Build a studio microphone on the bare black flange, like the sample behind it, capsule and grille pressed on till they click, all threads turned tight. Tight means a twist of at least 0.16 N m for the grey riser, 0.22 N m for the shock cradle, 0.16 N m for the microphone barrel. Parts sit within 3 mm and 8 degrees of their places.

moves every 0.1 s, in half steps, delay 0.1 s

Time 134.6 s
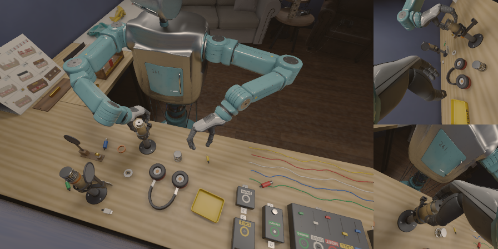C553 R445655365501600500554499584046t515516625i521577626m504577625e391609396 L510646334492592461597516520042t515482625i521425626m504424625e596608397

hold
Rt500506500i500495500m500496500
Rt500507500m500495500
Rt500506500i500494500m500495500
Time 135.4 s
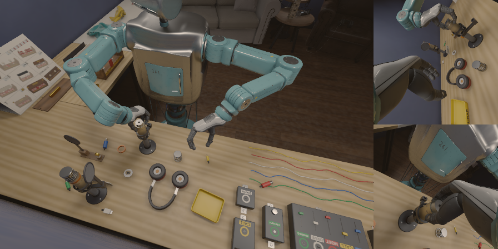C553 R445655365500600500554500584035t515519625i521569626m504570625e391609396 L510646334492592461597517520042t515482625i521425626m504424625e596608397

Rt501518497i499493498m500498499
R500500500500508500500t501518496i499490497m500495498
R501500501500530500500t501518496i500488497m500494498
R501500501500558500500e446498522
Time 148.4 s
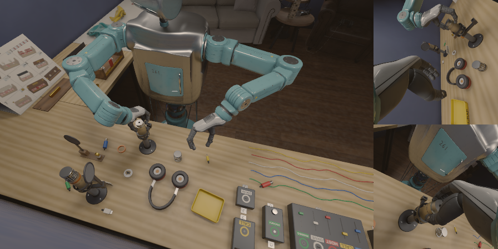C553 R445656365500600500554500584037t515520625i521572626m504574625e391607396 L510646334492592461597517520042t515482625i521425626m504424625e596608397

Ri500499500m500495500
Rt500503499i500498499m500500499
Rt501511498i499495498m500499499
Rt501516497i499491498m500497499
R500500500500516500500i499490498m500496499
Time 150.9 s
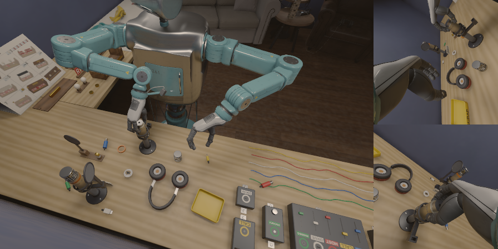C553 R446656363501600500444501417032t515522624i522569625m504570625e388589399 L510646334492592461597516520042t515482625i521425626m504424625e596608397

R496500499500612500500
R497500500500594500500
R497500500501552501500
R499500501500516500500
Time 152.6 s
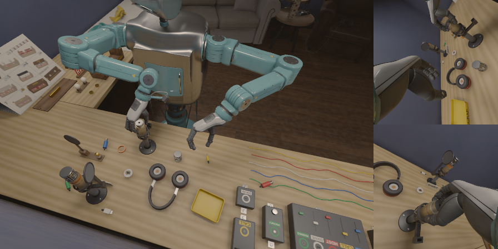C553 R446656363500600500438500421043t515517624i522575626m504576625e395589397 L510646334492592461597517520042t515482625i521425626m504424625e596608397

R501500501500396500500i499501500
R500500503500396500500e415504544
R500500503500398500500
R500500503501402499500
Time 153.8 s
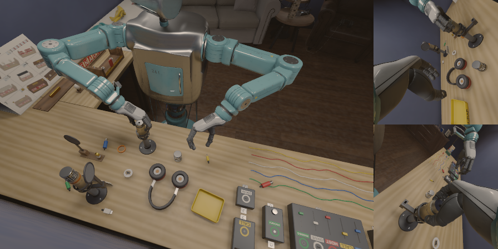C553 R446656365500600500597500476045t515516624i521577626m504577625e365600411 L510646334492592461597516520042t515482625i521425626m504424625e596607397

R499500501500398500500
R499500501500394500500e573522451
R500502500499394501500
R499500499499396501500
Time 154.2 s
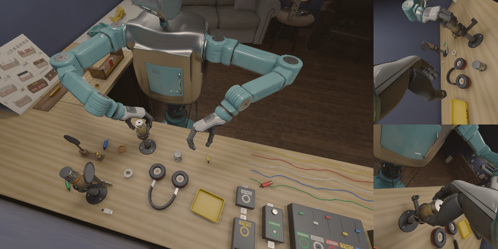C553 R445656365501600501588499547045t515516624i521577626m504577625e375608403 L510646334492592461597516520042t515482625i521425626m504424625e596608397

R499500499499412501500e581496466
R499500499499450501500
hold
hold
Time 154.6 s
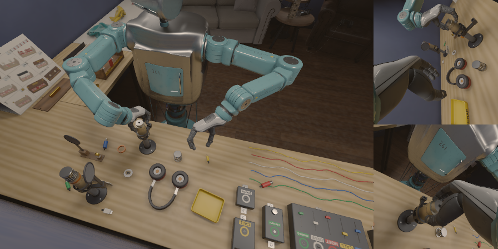C553 R445656365501600500554499584045t515516624i521577626m504577625e391609396 L510646334492592461597517520042t515482625i521425626m504424625e596608397

hold
hold
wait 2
R500502500
hold
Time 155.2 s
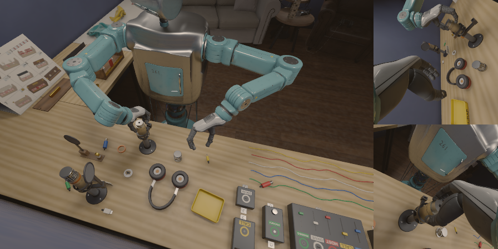C553 R445656365500600500554500584045t515516624i521577626m504577625e391608396 L510646334492592461597517520042t515482625i521425626m504424625e596608397

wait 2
Rt500505500i500495500m500495500
hold
Rt500505500i500495500m500495500
Rt500499500i500494500m500495500
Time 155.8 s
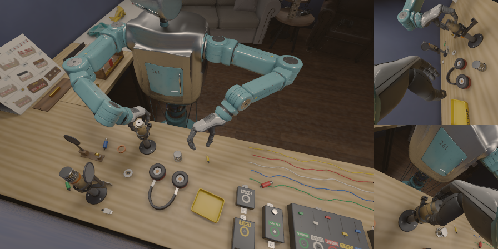C553 R445656365500600500554500584038t515520624i521573626m504573625e391609396 L510646334492592461597517520042t515482625i521425626m504424625e596608397

Rt500499500i500494500m500495500
Rt500502500i500499500m500499500
Rt501511499i500496499m500498499
Rt501518496i500492497m500496498
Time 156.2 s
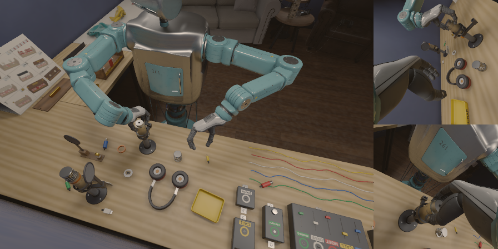C553 R445656365500600500554500584036t515519625i521569626m504570626e391609396 L510646334492592461597517520042t515482625i521425626m504424625e596608397

R500500500500508500500t501520495i499489497m500494498
R500500500500528500500
R503500500500556500500t502519496i499487497m501492498
R503500500500582500500e426496533
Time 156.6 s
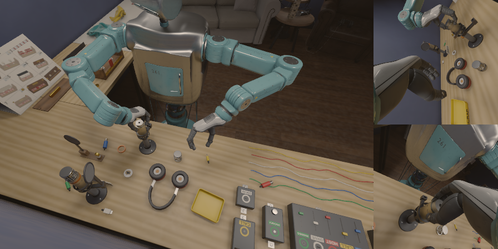C553 R445656365500600500561500579032t515522624i521569625m504570625e388609396 L510646334492592461597517520042t515482625i521425626m504424625e596608397

R503500500500598500500
R503500500500604500500
R503500500499604499500e429472550
R501500499500600497500
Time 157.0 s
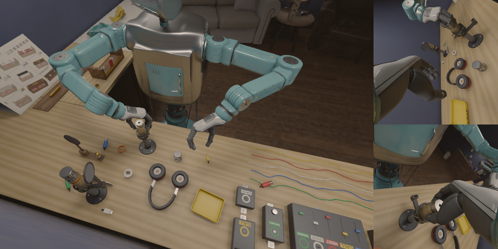C553 R446656365499600500597501524032t515522625i521569625m504570625e373608405 L510646334492592461597517520042t515482625i521425626m504424625e596608397

R501500499500594497500e468434534
R503500497501584499500
R501500499501576499500
R501500499501574499500e503470506
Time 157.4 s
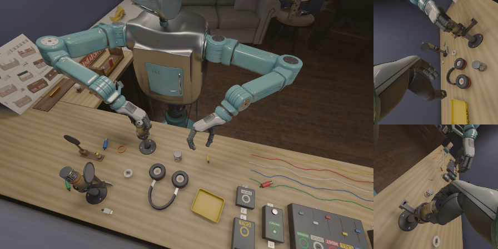C553 R446657364500600500591500457032t515522625i521569625m504570626e365595412 L510646334492592461597517520042t515482625i521425626m504424625e596608397

R501500499500580500500e504512493
R501500499500588500500e510532482
R500500497500596500500
R501500496500602500500
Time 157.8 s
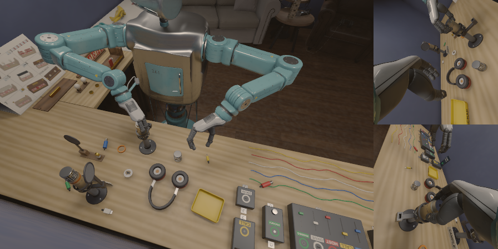C553 R446656364500600500553500415032t514522625i521569625m504570626e366595411 L510646334492592461597516520042t515482625i521425626m504424625e596608397

R501500496500606500500
R500500497500606500500e587490451
R497500497500608500500e597484456
R497500497501608501500
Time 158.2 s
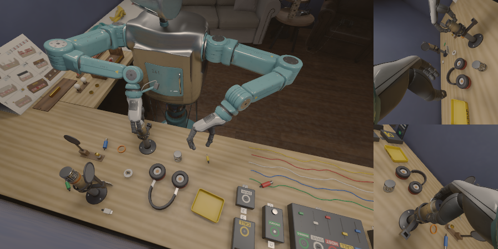C553 R446657364501600500481500402032t514522625i521568625m504570626e380594402 L510646334492592461597516520042t515482625i521425626m504424625e596608397

R499500499501594501500e578504471
R497500500501574501500t506520495i499489497e561496482
R497500500500558503500t509520495m499492497
R499500501501552501500
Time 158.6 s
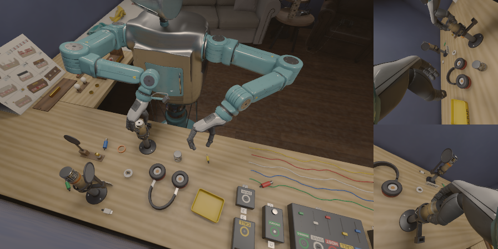C553 R446657363501600500424501435032t510522624i522567625m505570626e396593396 L510646334492592461597517520042t515482625i521425626m504424625e596607397

R499500501500548500500t511520495
R496500504500542500500
R496500507501536501500
R496500510503530500500t501517496i499493498m500490497
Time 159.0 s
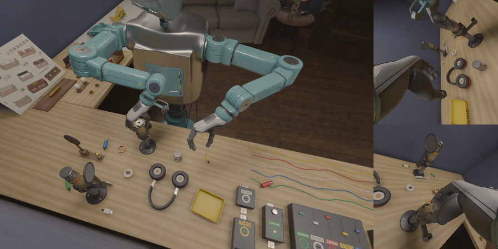C553 R446657362500600499407500464028t518524624i522565625m504571626e402596394 L510646334492592461597517520042t515482625i521425626m504424625e596608397

R497500511503518500500t498514497
hold
Rt497514496
hold
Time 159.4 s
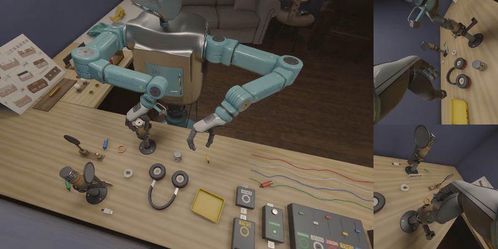C553 R446657362500600499403500477026t520526624i522564625m504570626e404597393 L510646334492592461597517520042t515482625i521425626m504424625e596608397

R498500510t496513496i499494498
Rt498506499i499497499m500496499
Rt500500501i500501500m500501500
R498500510503492500500t500499500i500501500e497484503
R500500508501482499500t499499500i500501500m500502500e493468507
R501500504500456500500t498499500i500501500m500503500e487450513
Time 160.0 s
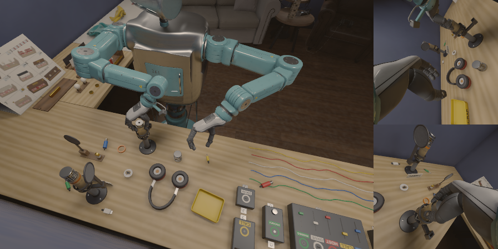C553 R446656362500600500403500476030t523524625i522567625m504571626e404596394 L510646334492592461597517520042t515482625i521425626m504424625e596608397

R503502503500426500500t498497500i500502500m500504500e470446518
R501502504501408499500t495493500i499509500m500505500
R503500503501406499500t493493500i499510500e429490519
R501498501500432500500t494496500
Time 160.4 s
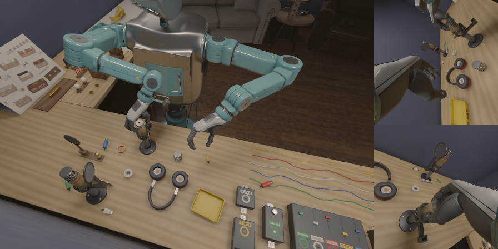C553 R446657363500600500424500435039t521520625i522571625m504576626e398587397 L510646334492592461597517520042t515482625i521425626m504424625e596608397

R501498501500470500500t497499500i499502500
Rt499501500
Ri500499500
Rt500502500m501498500
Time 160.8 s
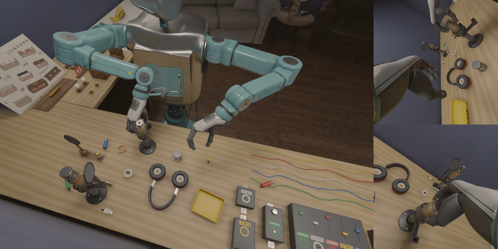C553 R446656363500600500447500415047t515516625i521578625m503578626e391586399 L510646334492592461597517520042t515482625i521425626m504424625e596608397

Rt500505500i500495500m501494500
Rt500505500
Rt500505500i500495500m500494500
Rt500501500i500495500m500494500
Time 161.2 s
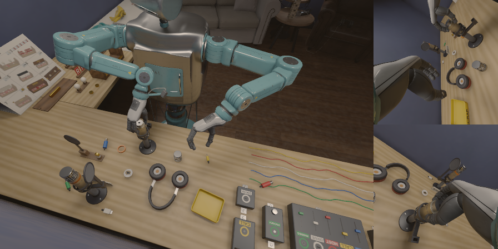C553 R446656363500600500447500415037t515520625i521573625m504572626e391587399 L510646334492592461597517520042t515482625i521425626m504424625e596608397

Rt500499499m500499499
Ri500495500m500500499
Rt500507499i500498500m500497499
Rt501514498i500495499m500494499
Rt501515498i500494498m500494499
Ri500493498m500493498
R499500499500516500500
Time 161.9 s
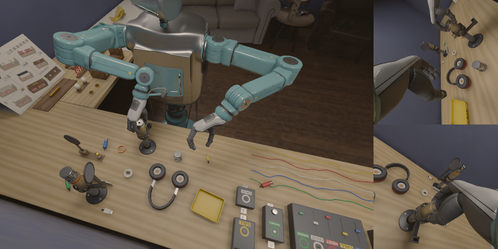C553 R446656363500600500447500415033t515522624i521570625m504570626e391587399 L510646334492592461597517520042t515482625i521425626m504424625e596608397

R499500499500538500500
R499500499500534500500t501515497i499492498
Rt504517496i499491498m500492498
R497500500500516500500t506519496i499490498m500491498
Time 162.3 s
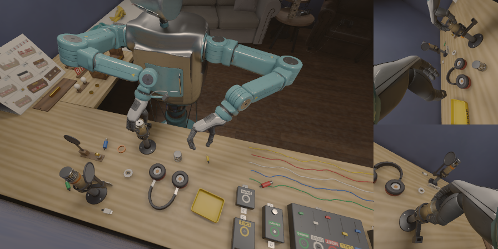C553 R446656363501600500433500426033t512522624i522569625m504571626e395588398 L510646334492592461597517520042t515482625i521425626m504424625e596608397

R497500500500536500500
R499502499501550501500t507519495m500491497
R499502499501552501500t509519495
R499500501500546500500t512520496e535500493
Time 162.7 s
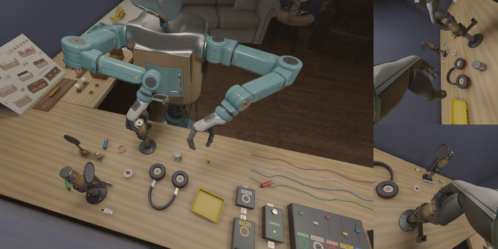C553 R446656363501600500418501442032t509522624i522568625m504570626e399589396 L510646334492592461597517520042t515482625i521425626m504424625e596608397

R497500503500542500500
R496500504500536500500e517524492
R496502507501530501500t502516496i498494498m500489497e507540490
R496502510501520501500e503526494
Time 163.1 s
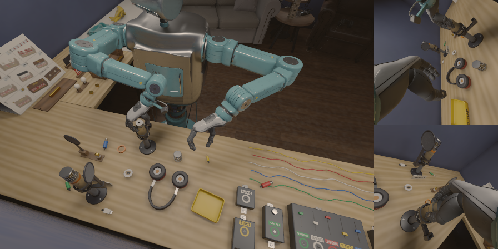C553 R446656362501600499405500469028t519525624i522565625m504571626e404591394 L510646334492592461597517520042t515482625i521425626m504424625e596608397

R498500510t497514496m500489496e503512497
hold
hold
Rt497513496m501491497
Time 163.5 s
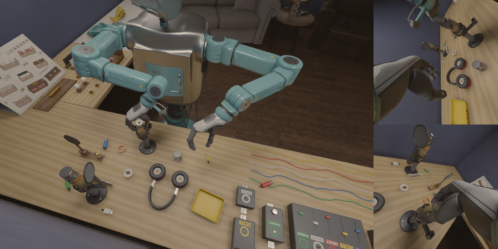C553 R446656362500600499402500478027t520525624i521565625m504570626e405595394 L510646334492592461597517520042t515482625i521425626m504424625e596607397

Rt498506499i500498499m500496499
Rt500500501i500501500m499500500
Rt500499500i500501500m500501500
Rt499499500i500501500m500502500
Rt498498500i500501500m500502500
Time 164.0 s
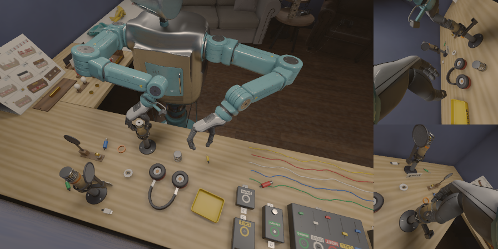C553 R446656363500600499402500478032t522523625i522568625m504572626e405595394 L510646334492592461597517520042t515482625i521425626m504424625e596607397

Rt498497500i499503500m500504500
Rt495493499i499508500m500506499
Rt494493499i499509500m500504499
Rt496497500
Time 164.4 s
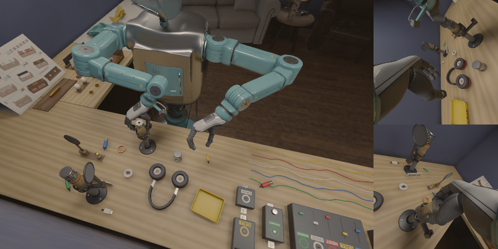C553 R446656363500600500402500478043t518518624i521574625m504577625e405595394 L510646334492592461597517520042t515482625i521425626m504424625e596607397

Ri500502500
Ri500499500
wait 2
R500490500t499496500i500504500m500504500
R500478500t499495500i500505500m500505500
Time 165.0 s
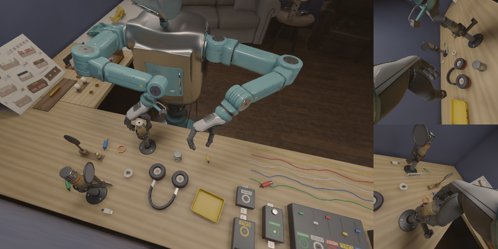C553 R446656363500600500403500478047t516516624i521577625m504578625e405595394 L510646334492592461597517520042t515482625i521425626m504424625e596607397

R497460500500498500500e500460508
R493448499500492500500t500498500e498432518 Le500502500
R482446498500480500500e483418528
R467456498500464500500e466426534
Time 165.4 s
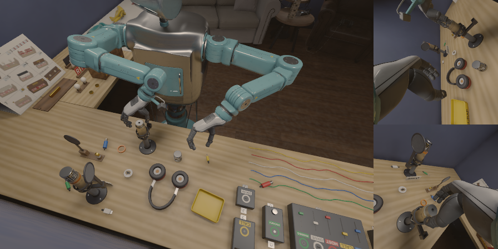C553 R445647363500600500404500473056t515511624i521582625m504582625e404587396 L510646334492592461597517520042t515482625i521425626m504424625e596608397

R451472495500444500500e429448539
R435486494500428500500e398472544
R427496493501418499500e375498552
R427502493500414500500e366522561
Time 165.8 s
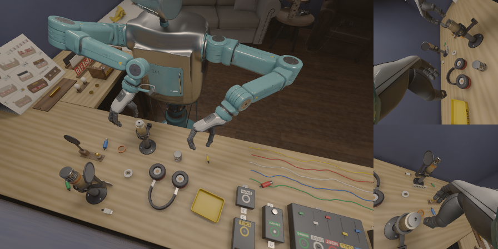C553 R433642362500600500424500435056t515511624i521582625m504582625e390575404 L510646334492592461597517520042t515482625i521425626m504424625e596608397

R427518493500416500500
R431534492500420500500
R441562496500432500500
R455586497499446501500
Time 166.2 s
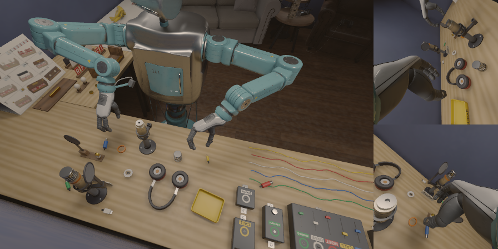C553 R418647360501600500474500403056t515511624i521582625m504582625e364583418 L510646334492592461597517520042t515482625i521425626m504424625e596608397

R469606497500464500500e464562521
R483616497500480500500e486558500
R493610499500492500500
R499596501
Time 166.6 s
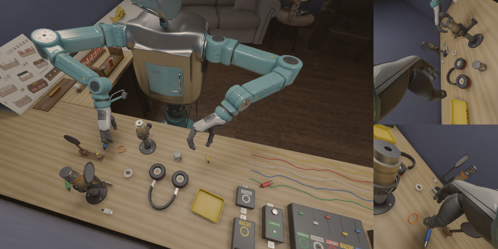C553 R413670360500600500498500400056t515511624i521582625m504582625e355596423 L510646334492592461597517520042t515482625i521425626m504424625e596608397

R500570500
R500544500
R500520500
hold
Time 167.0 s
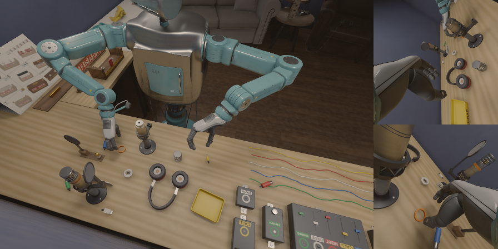C553 R413683360500600500498500400056t515511624i521582625m504582625e355606421 L510646334492592461597517520042t515482625i521425626m504424625e596608397

hold
R500514500
R500530500
R500552500e507526490
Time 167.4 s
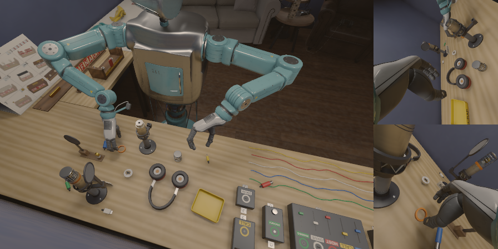C553 R413685360500600500498500400056t515511624i521582625m504582625e355607420 L510646334492592461597517520042t515482625i521425626m504424625e596608397

R500564500
R500560500
R500548500
R500532500
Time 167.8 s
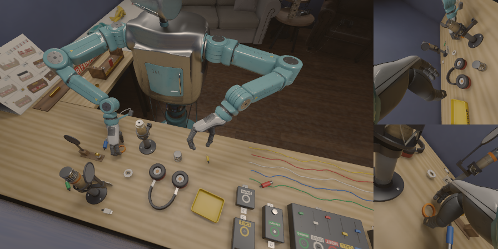C553 R413698360500600500498500400056t515511624i521582625m504582625e357614419 L510646334492592461597517520042t515482625i521425626m504424625e596608397

R500518500
hold
hold
hold
Rt500506500i500495500m500496500
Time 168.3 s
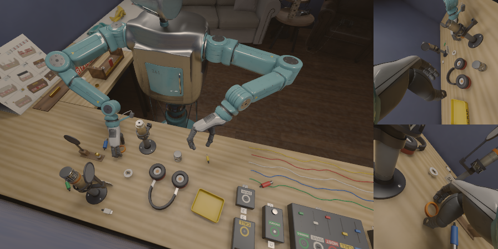C553 R413700360500600500498500400056t515511624i521582625m504582625e358617418 L510646334492592461597517520042t515482625i521425626m504424625e596608397

hold
Ri500495500m500495500
Ri500495500m500496500
Rt500505500m500496500
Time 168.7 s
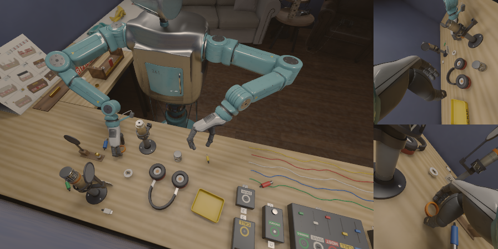C553 R413700360500600500498500400050t515513624i521578625m504578625e358617418 L510646334492592461597517520042t515482625i521425626m504424625e596608397

Ri500496500m500496500
Rt500505500i500496500m500496500
Rt500505500i500496500m500496500
Rt500505500i500496500m500496500
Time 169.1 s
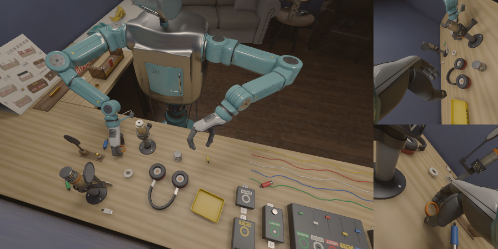C553 R413700360500600500498500400043t515514625i521574625m504572625e358617418 L510646334492592461597517520042t515482625i521425626m504424625e596608397

Rt500506499i500496500m500496500
Ri500496500m500496500
Rt500501500i500496500m500501500
Rt500502500i501500500m501500500
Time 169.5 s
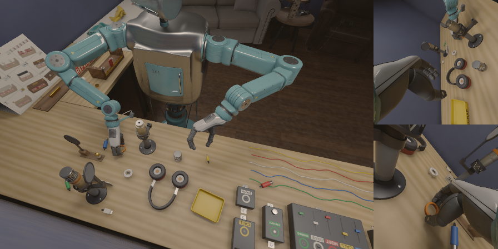C553 R413700360500600500498500400038t515517624i521570625m504569625e358617418 L510646334492592461597517520042t515482625i521425626m504424625e596608397

Rt501506500i500498500m501499500
Rt501510499i500496499m500497499
hold
R499498501i500495499m500496499
